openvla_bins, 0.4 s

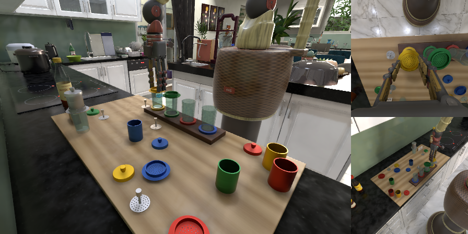R -84 -141 753, -1 90 43, 70 31 -65, 54. Camera 341, 1 -90 -43

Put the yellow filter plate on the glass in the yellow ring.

128 128 128 128 128 128 126
